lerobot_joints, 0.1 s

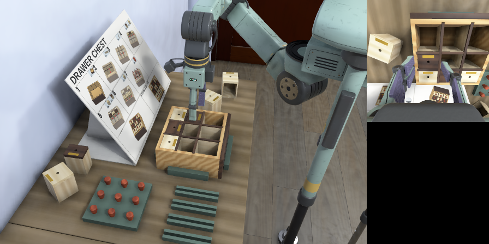R joints 27 111 -62 125 -56 98 89, 465 225 109, 0 0 -100, -29 96 0, 59. Torso joints 579. Base. Camera 124 923 720, 36 -67 -65, -88 -48 0
{"j1.pos": 27.4, "j2.pos": 111.3, "j3.pos": -62.2, "j4.pos": 125.3, "j5.pos": -56.4, "j6.pos": 98.1, "j7.pos": 89.0, "grip.pos": 49, "t1.pos": 579.2, "forward.pos": 0.0, "left.pos": 0.0, "turn_left.pos": 0.0}

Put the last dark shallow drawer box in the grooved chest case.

{"j1.pos": 27.4, "j2.pos": 111.5, "j3.pos": -61.9, "j4.pos": 124.9, "j5.pos": -56.1, "j6.pos": 98.3, "j7.pos": 88.9, "grip.pos": 49, "t1.pos": 579.2, "forward.pos": -0.1, "left.pos": 0.0, "turn_left.pos": 0.0}
